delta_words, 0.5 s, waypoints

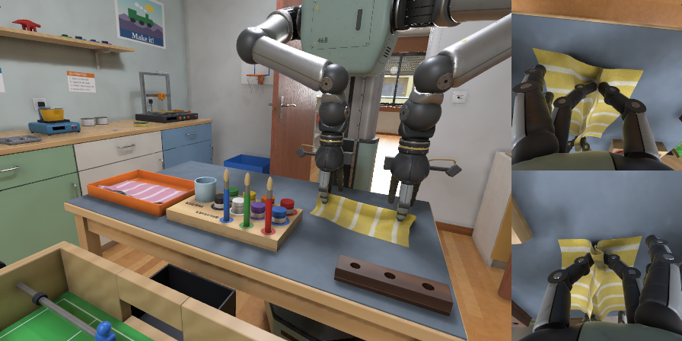R 205 282 704, 1 100 0, 47 0 88, 0, tips 0 -10 146, 23 77 145, 0 8 148, -23 87 141. L 356 272 590, 2 100 1, -45 2 -89, 0, tips 0 11 146, 23 -80 145, 0 -6 147, -23 -78 145. Base. Camera 318, 1 29 96, 100 -2 0

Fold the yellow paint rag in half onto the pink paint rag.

R up 3 close 1t500518491i500500500m500472484r500500500 L up 7 away 1 tipaway 0t500481490i500501500m500526485r500500500 B500500500
